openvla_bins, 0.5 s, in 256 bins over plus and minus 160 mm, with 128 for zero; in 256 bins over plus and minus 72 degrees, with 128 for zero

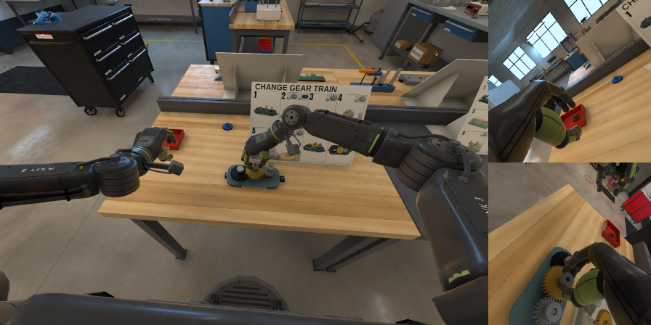R 41 10 637, 0 64 77, -100 -2 1, 19, tips 14 30 124, 24 64 125, 6 63 125, -10 40 60, -21 39 54. L -230 -44 559, 0 17 99, 1 99 -17, 34, tips 15 -22 124, 23 -72 126, 6 -72 126, -10 -41 66, -21 -39 59. Base. Head 4 50. Camera 574, 0 -64 -77

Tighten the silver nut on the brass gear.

127 129 128 127 169 178 9 129 130 127 128 127 128 127 127 127 128 129 127 128 129 127 128 128 128 128 128 128 91 128 128 128 128 128 128 128 128 128 128 128 128 128 128 128 128 128 128 128 128
